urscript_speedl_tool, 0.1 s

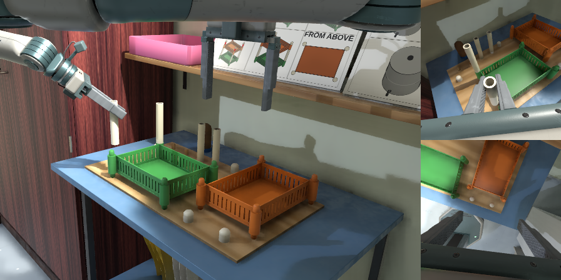R 60 186 783, 0 100 0, 84 0 -55, 128. L -246 313 1085, 73 64 24, 31 1 -95, 22. Base. Camera 1275, 1 34 94, 100 -4 0

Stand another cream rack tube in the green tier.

speedl(in_tool([0.000, 0.000, 0.000, 0.00, 0.00, 0.00]), a=5) # right
rq_move(0) # right
speedl(in_tool([-0.018, 0.035, -0.013, -0.03, 0.01, 0.04]), a=5) # left
rq_move(254) # left
set_base([0.000, 0.000, 0.00])
